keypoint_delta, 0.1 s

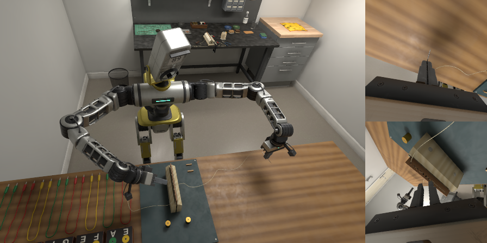R -32 812 412, 77 62 15, -60 64 47, 14. L 496 847 590, 0 100 1, -93 1 -37, 1. Base. Camera 1808, 5 72 69, 100 -7 0

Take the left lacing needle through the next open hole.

R500508499500501494504494506 L440499476503501505497501493 B500500500
